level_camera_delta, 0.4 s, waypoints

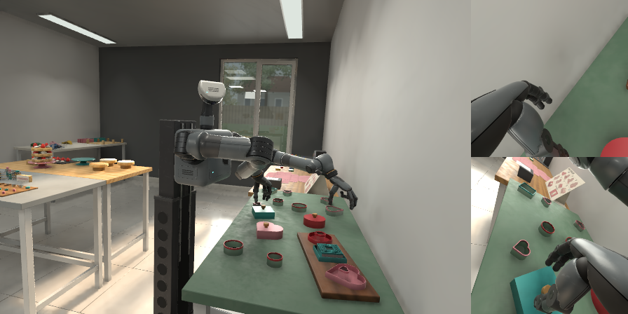R 152 394 1410, -2 100 0, 72 2 69, 55, tips 17 11 124, 27 82 125, 6 83 125, -13 40 67. L 527 371 1288, 1 100 -1, -83 1 55, 83, tips 16 3 123, 28 -96 125, 6 -97 125, -13 -40 67. Base. Camera 481, 1 13 99, 100 -5 0

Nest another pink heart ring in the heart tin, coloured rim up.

R484519592500500500501t500500500i500500500m500499500r500500500 L500498500500500500501t500500500i500499500m500499500r500500500 B500500500
